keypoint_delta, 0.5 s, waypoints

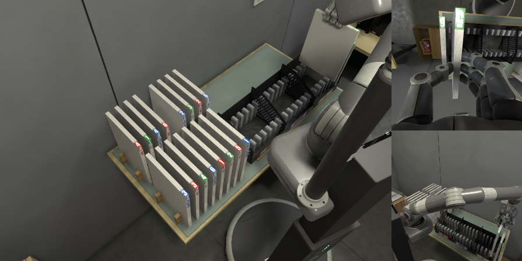R 601 858 1188, -7 100 -5, -74 -9 -67, 10, tips 0 -18 175, 30 16 178, 0 16 178, -30 16 178. Base. Camera 1261, -1 82 58, 100 2 0

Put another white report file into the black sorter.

R502528497488500501503502515t500520491i500489496m500489496r500488495
